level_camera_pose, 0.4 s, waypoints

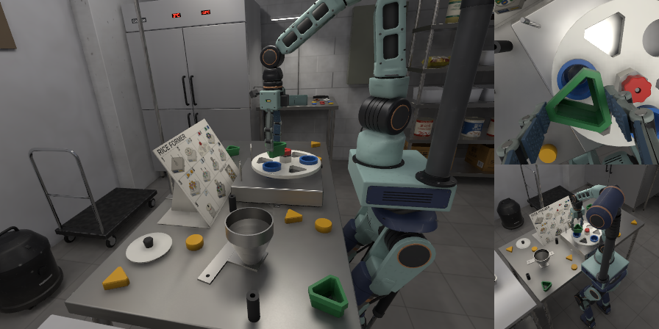R 79 282 880, 0 100 -1, 41 1 91, 70. Base. Camera 502, -2 38 92, 100 6 0
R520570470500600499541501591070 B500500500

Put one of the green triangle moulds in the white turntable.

R535569490500600499557500582060
